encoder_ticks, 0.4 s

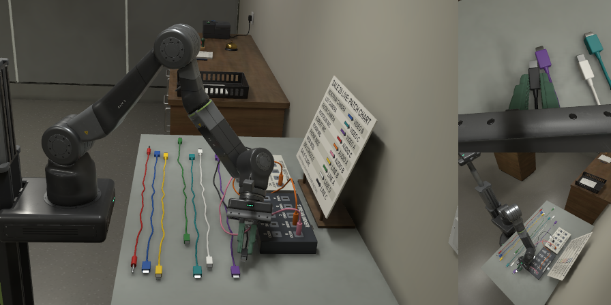R joints 16 53 88 -54 51 -54, 542 -324 903, -14 -62 -78, -98 21 1, 15. Torso joints 475. Base. Camera 369 -1478 1664, 9 91 -39, 100 -8 6
2229,2650,3048,1436,2632,1429,15,475,0,0,2048

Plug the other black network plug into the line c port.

2237,2535,2932,1792,2724,1075,0,475,0,0,2048
